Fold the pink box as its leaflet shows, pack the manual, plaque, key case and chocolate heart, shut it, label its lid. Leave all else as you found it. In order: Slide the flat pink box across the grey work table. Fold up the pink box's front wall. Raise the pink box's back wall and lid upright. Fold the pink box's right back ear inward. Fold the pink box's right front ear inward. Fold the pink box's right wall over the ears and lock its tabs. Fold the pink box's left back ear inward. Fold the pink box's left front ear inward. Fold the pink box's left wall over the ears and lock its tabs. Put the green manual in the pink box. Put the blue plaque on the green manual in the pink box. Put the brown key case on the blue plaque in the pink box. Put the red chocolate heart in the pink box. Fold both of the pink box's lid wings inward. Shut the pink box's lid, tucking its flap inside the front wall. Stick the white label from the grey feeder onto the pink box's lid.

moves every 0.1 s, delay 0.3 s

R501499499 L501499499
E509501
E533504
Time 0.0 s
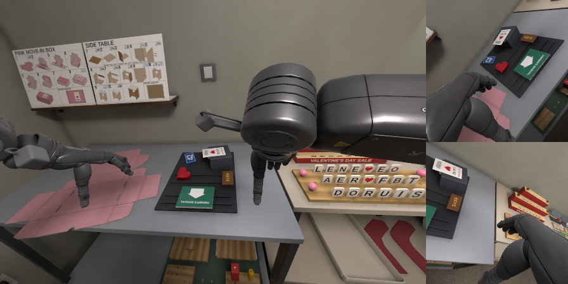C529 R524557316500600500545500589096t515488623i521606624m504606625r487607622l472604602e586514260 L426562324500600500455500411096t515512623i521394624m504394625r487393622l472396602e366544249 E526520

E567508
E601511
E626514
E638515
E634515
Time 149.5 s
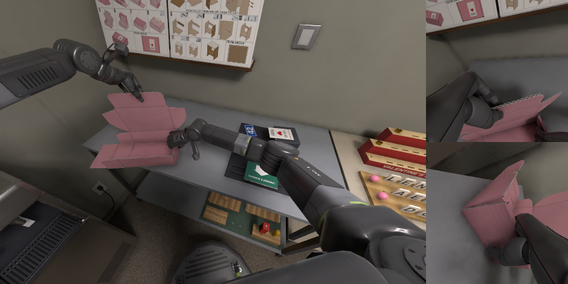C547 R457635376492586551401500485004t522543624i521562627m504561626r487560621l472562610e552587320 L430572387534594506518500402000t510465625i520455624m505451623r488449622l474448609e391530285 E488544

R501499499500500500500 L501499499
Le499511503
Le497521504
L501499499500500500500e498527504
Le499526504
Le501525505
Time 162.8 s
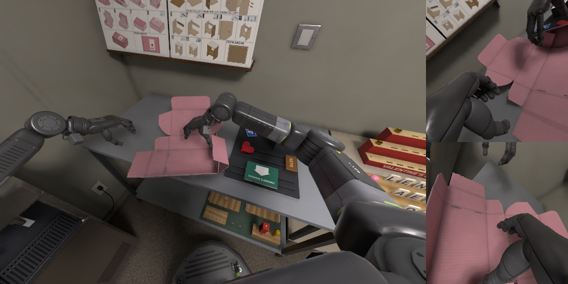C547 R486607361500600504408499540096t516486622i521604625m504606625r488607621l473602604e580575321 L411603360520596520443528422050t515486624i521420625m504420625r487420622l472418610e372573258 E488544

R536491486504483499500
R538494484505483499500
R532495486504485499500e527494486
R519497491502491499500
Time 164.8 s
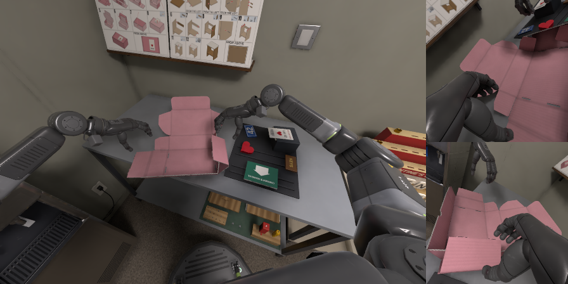C547 R516599363475596484412484544055t515511625i521581625m504582625r488581621l473582609e603574308 L431606356513599511432517428080t515501624i521406625m504406625r487405622l473405607e376573266 E488544

R513499512488514509500t500498500i500503500m500502500 L546518493496507506500
R513500512487514508500i500502500m500501500 L539526498497505504500
R513500512487515509500 L530535503498503502500
R512500511487515509500 L522538506
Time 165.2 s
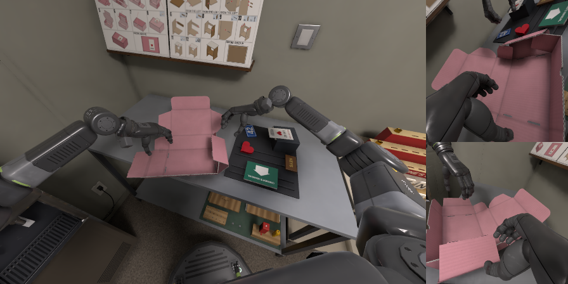C547 R520599368460588475424484563046t515517624i521577625m504578625r488580621l473582609e605576306 L451610351503600502423504436080t515501624i521406625m504406625r487405622l473405607e384573277 E488544

R513500511487515509500 L517540507
R512500511487514508500e505499496 L515541508
R511501512487514508500 L511534506
R508502513487514508500 L506525503
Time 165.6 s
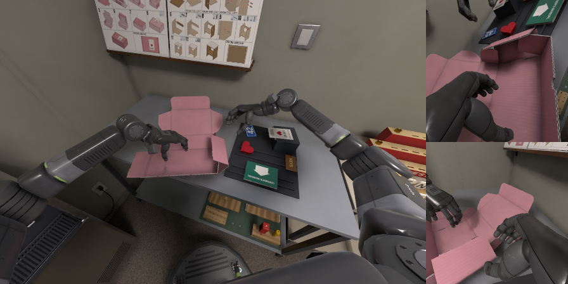C547 R525599373444577469440488579050t515515624i521579625m504579625r488580621l473582609e606577303 L463623353500600500421500439080t515501624i521406625m504406625r487405622l473405607e391580282 E488544

R505504514487514509500 L501517501e504505500
R502505515488514509500 L500514499
R500508516487514509500 L499509499
R499508517487515508500 L500504498
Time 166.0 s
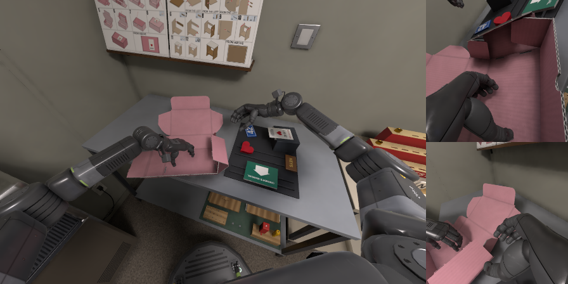C547 R529599378430564469458498591050t515515624i521579625m504579625r488580621l473582609e607578302 L466636355500600500421500439080t515501624i521406625m504406625r487405622l473405607e396585283 E488544

R498509518487515508500
R498509518487514508500
R498509517487514509500
R498508517487515509500
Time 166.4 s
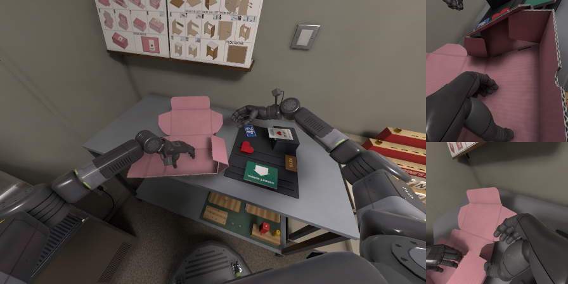C547 R529602386417549474476510596050t515514624i521579625m504579625r488580621l473582609e605581303 L467639356501600501421501439080t515501624i521406625m504407625r487405622l473405607e396586283 E488544

R498508517487515509500 Lm500498500
R498508517487514508500 Lm500497501
R498508516488514508500 Lt501499501
R498507516488515508500
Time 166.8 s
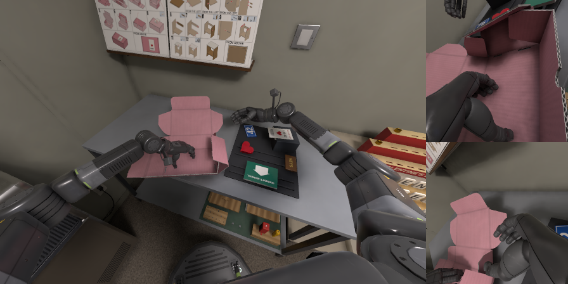C547 R528605393408534483492526596050t515514624i521579625m504579625r488580621l473582609e602583304 L467638356501600501421501439080t515501624i521406625m504407625r487405622l473405607e396586283 E488544

R497508516487515509500 Lm501497501
R498507517487515509500 Lm501496501
R497508517487514509500
R497508516487514508500e492496508 Lt501500500
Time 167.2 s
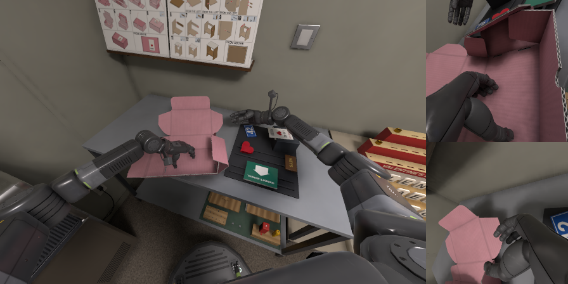C547 R527608400403523495505540592050t515514624i521579625m504579625r488580621l473582609e600584305 L467638356501600501421501439080t515501625i521406625m504407625r487405622l473405607e396586283 E488544

R497507516487514508500e493494508
R497507516487515508500 Lt501500499m500496500
R495514517489513507500
R494521519492510506500 Lm500495500
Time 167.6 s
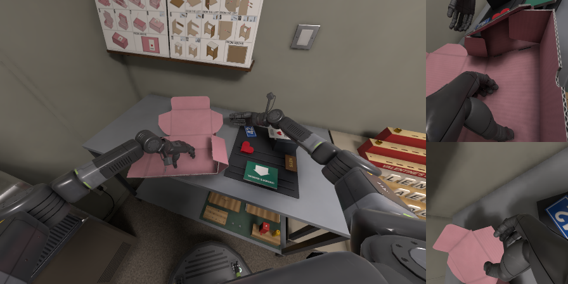C547 R526612408401510514517559579050t515514624i521579625m504579625r488580621l473582609e596584309 L467638356501600501421501439079t515500625i521406625m504407625r487405622l473405607e396586283 E488544

R494518514495505503500
R496509506
R499500500500501500500
Lm499495501
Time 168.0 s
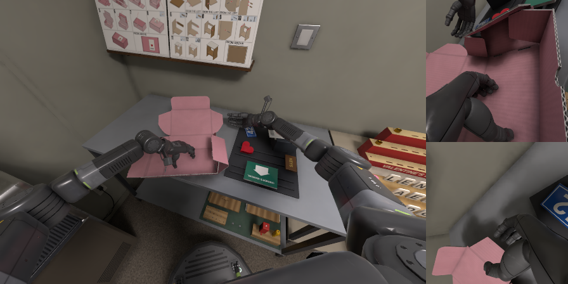C547 R525618416404503528522571567050t515514624i521579625m504579625r488580621l473582609e589586312 L467638356501600501421501439080t515501624i521406625m504406625r487405622l473405607e396586283 E488544

R501499499 Lt500500501
R496501502500499499500
R485506508502496498500
R473508510503494497500
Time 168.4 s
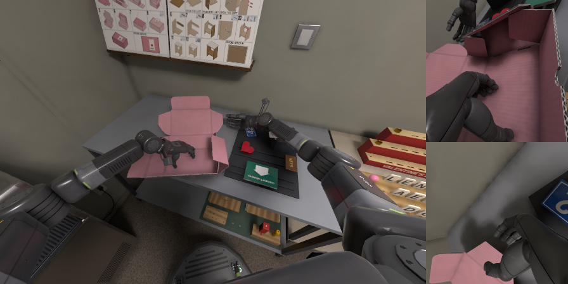C547 R524619417404503529522572566050t515514624i521579625m504579625r488580621l473582609e588586312 L467638355501600501421501439080t515501624i521406625m504406625r487405622l473405607e396586283 E488544

R466505505503496498500
R465497499
R468491494
R474483491501499499500
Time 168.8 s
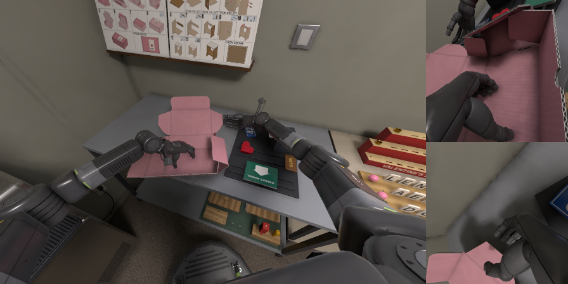C547 R518622420403505524521569569050t515514624i521579625m504579625r488580621l473582609e578587316 L467638355501600501421501439080t515501625i521406625m504406625r487405622l473405607e396586283 E488544

R486475488e517481503 L499504498t500500499
R496468484502496497500
R501467480505492495500 Lm500496500
R501468478509488493500
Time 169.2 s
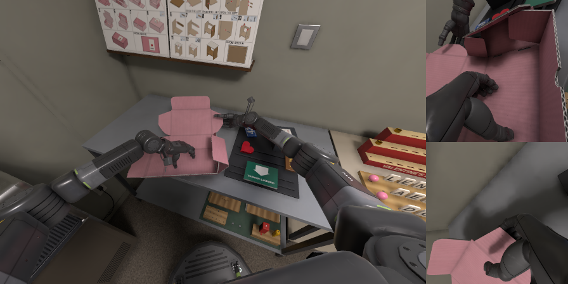C547 R506617417403506523521568570050t515514624i521579625m504579625r488580621l472582609e580584317 L467638355501600501421501439080t515501625i521406625m504405626r487405622l473405607e396586283 E488544

R501471475511487492500
R501472473512487491500
R501475471512489492500
R501478469512489492500
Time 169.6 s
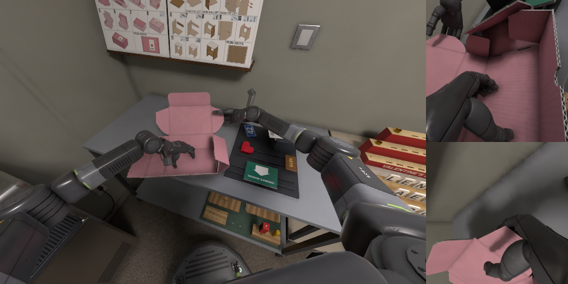C547 R506606410401511513517561578050t515514624i521580625m504579625r488580621l472582609e589577316 L467639355501600501421501439080t515501624i521406625m504405625r487405622l473405607e396586283 E488544

R501480467512490493500
R501484471510492494500
R501491482506495496500 Lt500500501
hold
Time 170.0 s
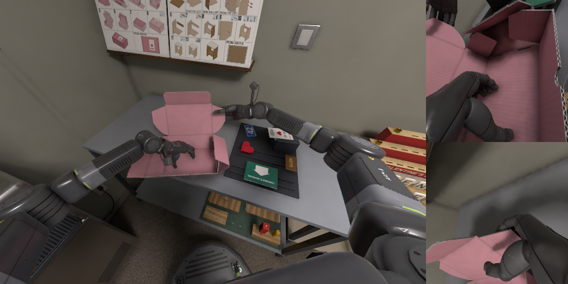C547 R506597398402522501511546588050t515514624i521580625m504579625r488580621l472582609e599573312 L467639355501600501421501439080t515501624i521406625m504405625r487405622l473405607e396586283 E488544

R499499499 Lm500497501
hold
hold
Lm500498500
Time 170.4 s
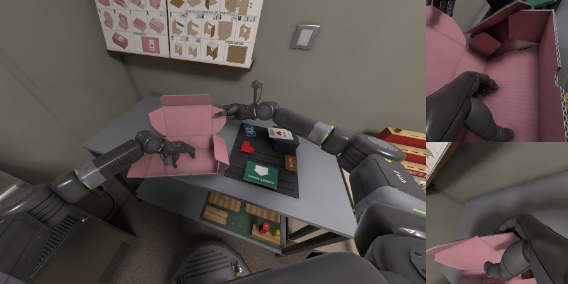C547 R507594392404527497508538592050t515514624i521580625m504579625r488580621l472582609e602572310 L467638356501600501421501439081t515501625i521406625m504405625r487405622l473405607e396586283 E488544

R499499499
R497498499
Rl500499501 Lt499499500
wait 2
Lm500499501
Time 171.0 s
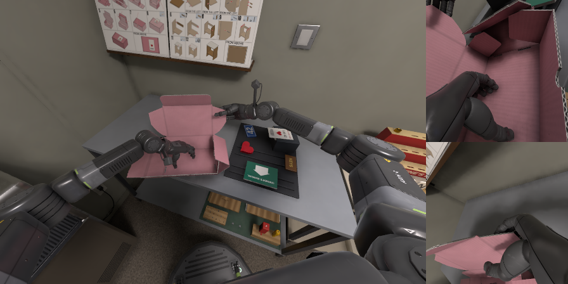C547 R506594392404526497508539592050t515514624i521580625m504579625r488580621l472582609e601572310 L467638356501600501421501439081t515501625i521406625m504405625r487405622l473405607e396586283 E488544

L499501498t500498500i500504500m500502501r500502500l500503501
Rl500500499 L499489498t500493499i500509500m500509500r500508500l500508502
L500473498500498500500t500489500i500513500m500512500r500511500l500512502
Rl501500499 L504455500502493498500t500489500i500513500m500512500r500511500l499511500
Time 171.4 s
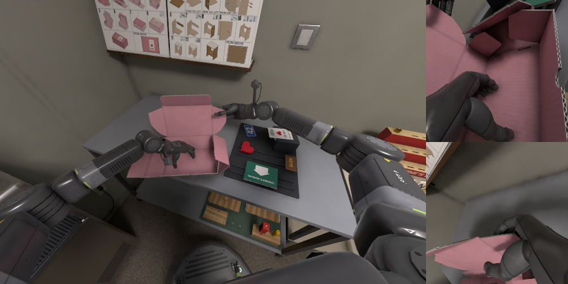C547 R506594392404526497508539592050t515514624i521580625m504579625r488580621l472582610e601572310 L467638356500600501421501439081t515501625i521406625m504405625r487405622l473405607e396586283 E488544

L508446499503488497500t500488500i500513500m500512500r500512500
Rl500500501 L510442500504484495500t500490500i500505500m500512500r500512500l500507499
L510443501504483495500t500490500i500505500m500505500r500505500l500505500
Rl499500500 L509443503505482495500t500497500i500503500m500505500r500505500e500481508
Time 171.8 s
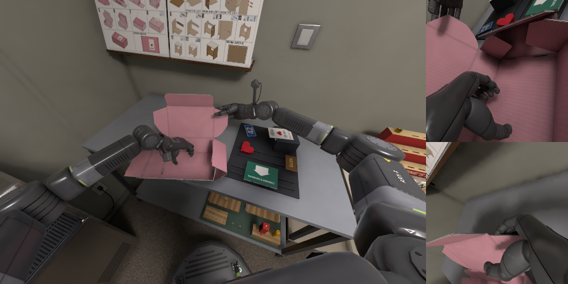C547 R506594392404526497508539592050t515514624i521580625m504579625r488580621l473582609e602572310 L468627355502600502424503435056t515490625i521420625m504417625r487417622l473420610e394581283 E488544

L509443505505482495500t500497500m500502500e503480511
L508445507505481494500t500495499i500503500m500503500e507481513
L507447509505481494500t501481495i500510498m500506498
L505446511505481494500t500497500i500502500m500501500
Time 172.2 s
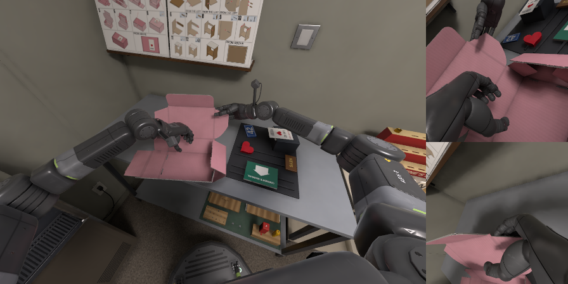C547 R506594392404526497508539592050t515514624i521580625m504579625r488580621l472582609e601572310 L472605357507599509442512419039t515480625i521427625m504426625r487426622l473425609e393574286 E488544

Rl501500500 L505448512505481495500t500504501i500498500m500499500
L504449512505481495500i500494501
L505449514505481495500
L503457524505482495500e521477517
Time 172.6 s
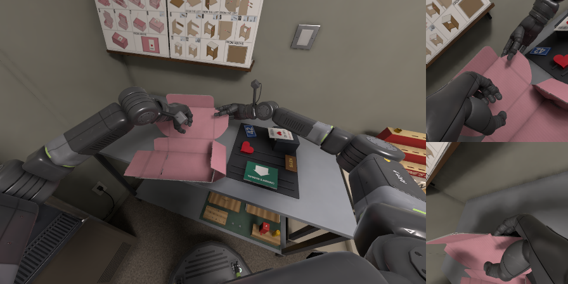C547 R506594392404526497508539592050t515514624i521580625m504579625r488580621l472582609e601572310 L475584361512598518466521408024t516470623i521433625m504430625r487428622l473425609e398567292 E488544

L502467535505484495500e524480516
L498483547504486496500e526487515
L497494549503490497500e526493513
L497502533
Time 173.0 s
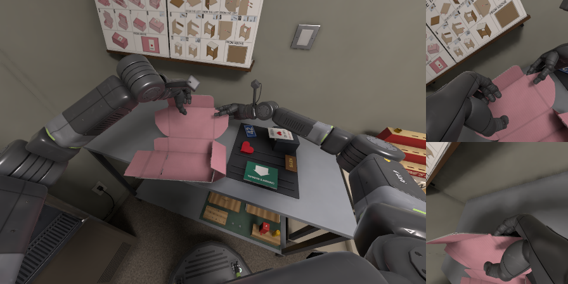C547 R506594392404526497508539592050t515514624i521580625m504579625r488580621l473582609e601572310 L477566370513595527492529405035t515478624i521428625m504428625r487428622l473425609e406558298 E488544

L498500514502498500500
hold
hold
R499499498 L499500498
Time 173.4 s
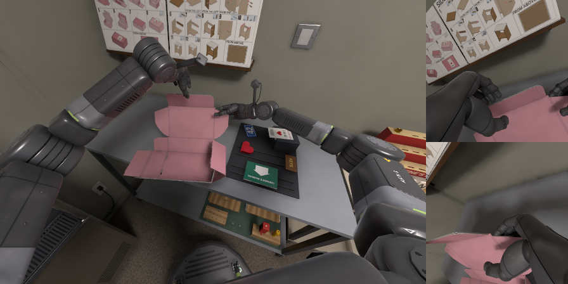C547 R506594391404526497508539592050t515514624i521580625m504579625r488580621l473582609e601571309 L477563385512594531504531405036t515478624i521428625m504428625r487428622l473425609e413556301 E488544

hold
hold
L497500498
hold
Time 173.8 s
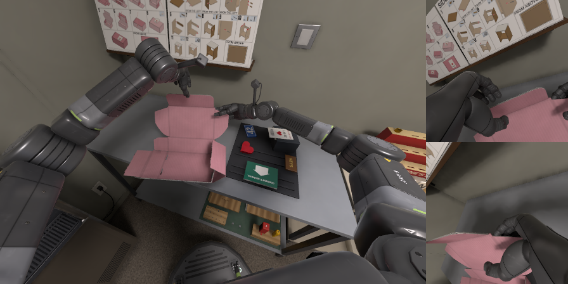C547 R506594391404526497508539592050t515514624i521580625m504579625r488580621l473582609e601572310 L476563386512594532504532405036t515478624i521428625m504428625r487428622l473425609e413557302 E488544

hold
hold
L499500501499501499500
L500504511493504499500
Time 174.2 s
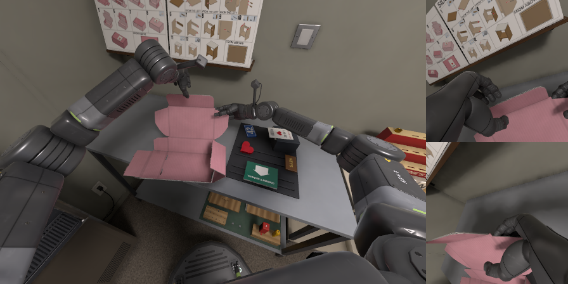C547 R506594391404526497508539592050t515514624i521580625m504579625r488580621l473582609e601572310 L476564385512594532504532405036t515478624i521428625m504428625r487428622l473425609e413557301 E488544

L502509522487507500500
L504513529484509500500
L504516528485508500500
L502522520491505500500
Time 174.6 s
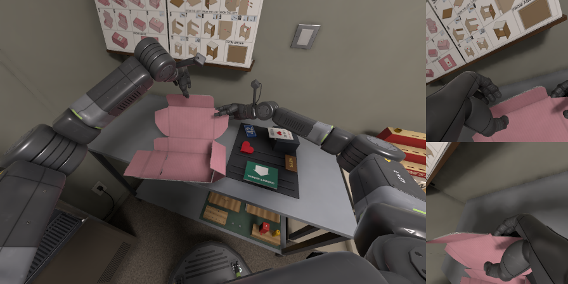C547 R506594391404526497508539592050t515514624i521580625m504579625r488580621l473582609e601572310 L476566390514596523500524403036t515478624i521428625m504428625r487428622l473425609e417555303 E488544

L501528511496503500500
L499530505
L498529504
L499527504
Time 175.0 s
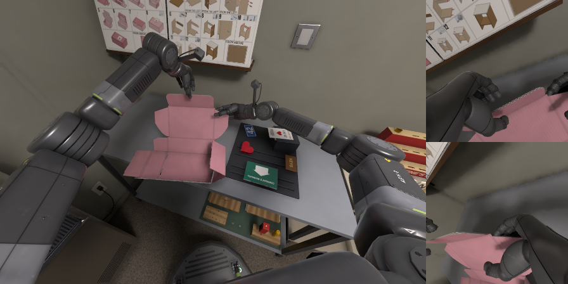C547 R506594391404526497508539592050t515514624i521580625m504579625r488580621l473582609e601572309 L478575398515599508492509401036t515478624i521428625m504428625r487428622l473425609e428553306 E488544

L500526504
L501515502
L500506499
hold
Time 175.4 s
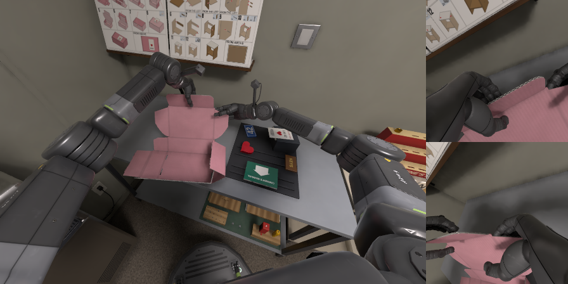C547 R506594391404526497508539592050t515514624i521580625m504579625r488580621l473582609e601571310 L478585400515599507491509401036t515478624i521428625m504428625r487428622l473425609e429558306 E488544

hold
hold
hold
hold
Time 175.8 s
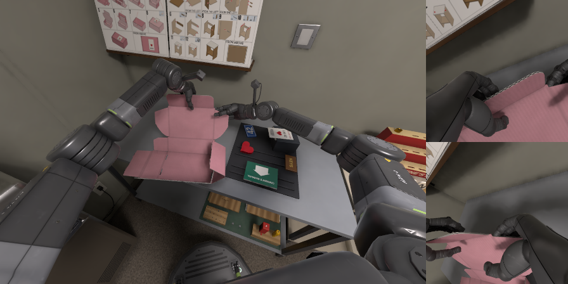C547 R506594391404526497508539592050t515514624i521580625m504579625r488580621l473582609e601571309 L478588400515599508491509401036t515478624i521428625m504428625r487428622l473425609e429560306 E488544

L499497499
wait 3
Rt500497500i500503500m500503500r500503500l500503500 Lt500496500i500502500m500502500r500503500l500503500
Rt500491500i500508500m500509500r500508500l500508500 Lt500494500i500504500m500505500r500506500l500505500
Rt500486500i500513500m500514500r500514500l500510499 Li500504500l500505500
Rt500488500i500512500m500512500r500512500l500508498 Lt500495500i500504500m500505500r500506500l500505500
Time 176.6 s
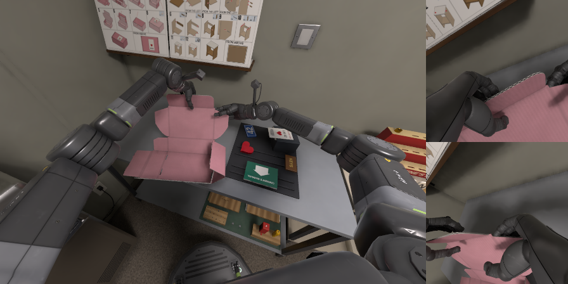C547 R506594391404526497508539592051t515514624i521580625m504579625r488580621l473583609e601572309 L478588400515599508491509401035t515478624i521428625m504428625r487428622l473426609e429560306 E488544

Rl500506497 Lt500496500i500504500m500505500r500506500l500505500
Rt500497500l500506497 Lt500496500i500504500m500505500r500506500l500505500
Rl500505498 Lt500496500i500504500m500505500r500506500l500505500
Rl499506498 Lt500496500i500504500m500505500r500506500l500505500
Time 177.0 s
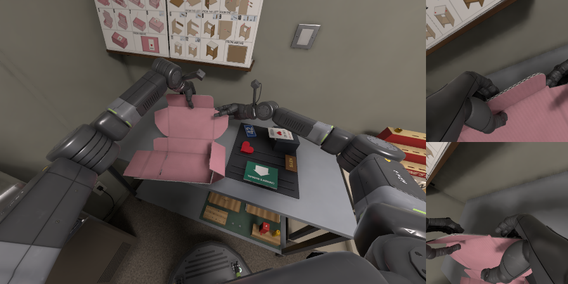C547 R506594391404526497508539592077t515501624i521593625m504593625r488593622l473592608e601572309 L478588400515599508491509401024t515472624i521433625m504433625r487435622l473431609e429560306 E488544

Lt499496500i500504500m500505500r500506500l500505500
Rl499502499 Lt499496500i500505500m500505500r500506500l500505500
Rl499500500 Lt500496500i500505500m500505500r500506500l500505500
Rl500499500 Lt500495500i500505500m500505500l500505500
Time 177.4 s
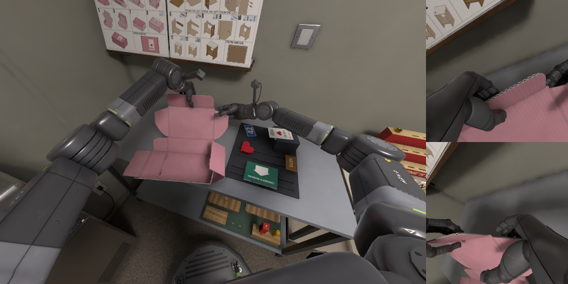C547 R506594391404526497508539592080t515499624i521594625m504594625r488595622l473597606e601572309 L478588400515599508491509401012t515467624i521438625m504440625r487443622l472438609e429560306 E488544

Lt500495500i500505500m500505500l500505500
Lt500500499i500505500m500505500l500504500
Li500505500
Rl499503499 Lt501490497i500503499m500502499r501503499l500504500
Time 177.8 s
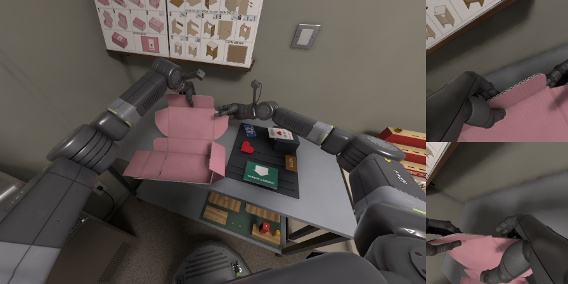C547 R506594391404526497508539592080t515499624i521594625m504594625r488595622l473593608e601572309 L478588400515599508491509401003t515463625i521444625m504446625r487447623l472444609e429560306 E488544

Rl499504499 Lt503474490i499509495m500504497r501504498
Lt505462482i499515492m501507495r501505498
Lt505461479i498517491m501510494r501507497l501503499
L500498498
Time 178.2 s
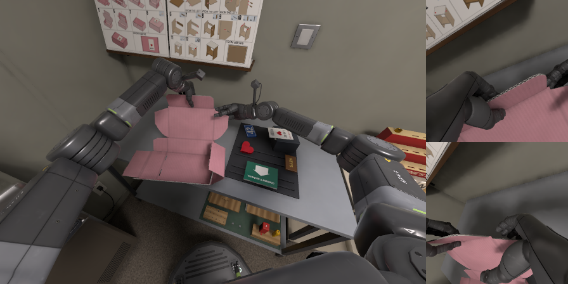C547 R506594391404526497508539592080t515499624i521594625m504594625r488595622l473594607e601572309 L478588400515599508491509401000t515462624i521448625m504448625r487448622l472448610e429560306 E488544

Li493515492
hold
Li496517491l501502499
Rl499502499
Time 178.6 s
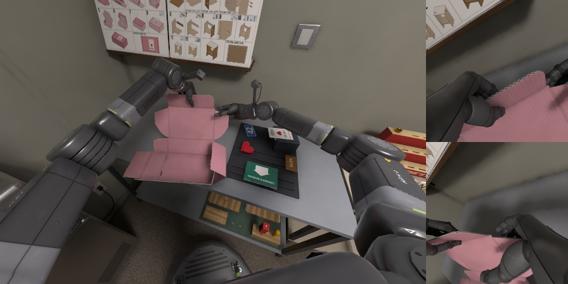C547 R506594391404526497508539592080t515499624i521594625m504594625r488595622l473595607e601572309 L478588400515599508491509401000t515460624i523449624m505448625r487449622l472449609e429560306 E488544

hold
hold
R502498498l499503499
R518498498
R536499498e518498485
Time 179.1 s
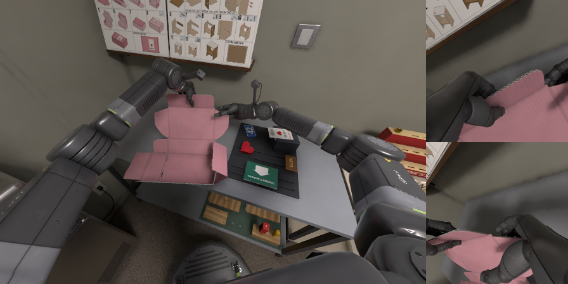C547 R506594391404526497508539592080t515499624i521594625m504594625r488595622l473594607e601572309 L478588400515599508491509401000t515460624i522448624m504448625r487449622l472450609e429560306 E488544

R547499495501499499500
R544499490503496497500l500499500
R526500482506492493500
R508500476509489489500
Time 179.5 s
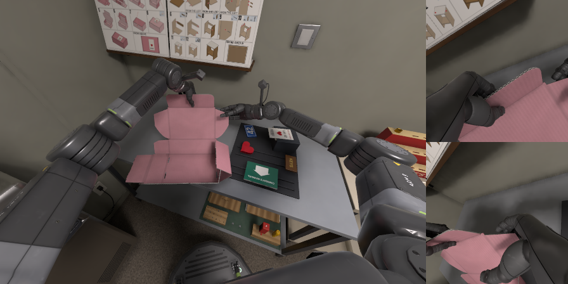C547 R518595391404527497507538592080t515499624i521594625m504594625r488595621l472597606e607571304 L478588400515599508491509401000t516460624i522447625m504448625r487450622l473451609e429560306 E488544

R497501471511487488500 Lt504464480i497519490
R496501471511486488500
R497501470511486488500
R496500470511486487500
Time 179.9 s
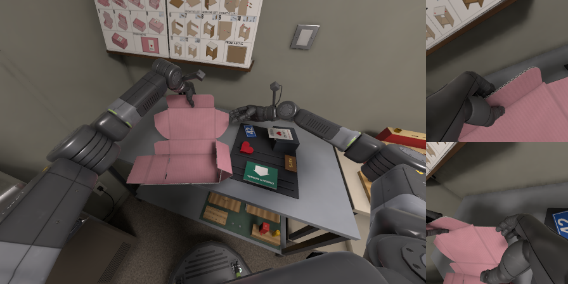C547 R524596382409539488499528596080t515499624i521594625m504594625r488595621l472596606e613570299 L478588400515599508491509401000t516459624i522447625m504448625r487450622l473451609e429560306 E488544

R496501470511486487500
R494501471511486487500
R491501473511487488500
R484501476511487488500
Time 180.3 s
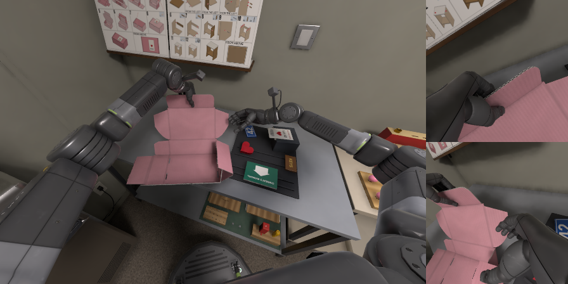C547 R523597371420557479485515598080t515499624i521594625m504594625r488595621l472596606e616568296 L478588400515599508491509401000t516459624i521447625m504448625r487450622l473451608e429560306 E488544

R476501480510486487500e492496512
R469500484510486487500
R464499486511486487500
R463499486511486488500
